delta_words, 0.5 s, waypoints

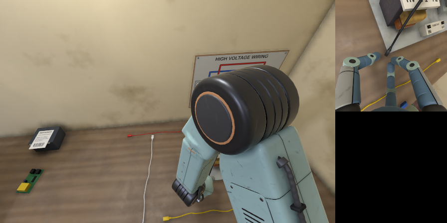R 172 692 270, 44 81 38, 76 -11 -64, 19, tips 0 -36 146, 7 3 147, -7 4 147. Base. Head 3 44. Camera 744, 0 70 72, 100 0 0

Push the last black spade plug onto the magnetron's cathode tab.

R right 14 down 16 away 13 tipnear 4 cw 5 tipright 5 close 1t500500499i500500500m501500500 B500500500 E500501
